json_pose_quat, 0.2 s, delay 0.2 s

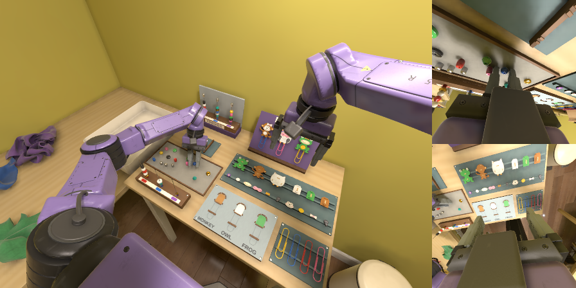R 488 39 286, 0 0 -100, 0 -100 0, 94. L 477 374 10, -39 -15 -91, 36 -93 0, 22. Base. Camera 118 42 652, 57 36 -74, 53 -85 0
{"right": {"position": [0.488, 0.039, 0.286], "rotation": [0.000, -1.000, 0.001, 0.000], "gripper": 0.094}, "left": {"position": [0.477, 0.374, 0.010], "rotation": [0.039, 0.960, 0.179, -0.213], "gripper": 0.022}, "base": [0.000, 0.000, 0.000]}

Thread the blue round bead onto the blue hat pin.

{"left": {"rotation": [0.039, 0.960, 0.179, -0.212], "gripper": 0.012}}
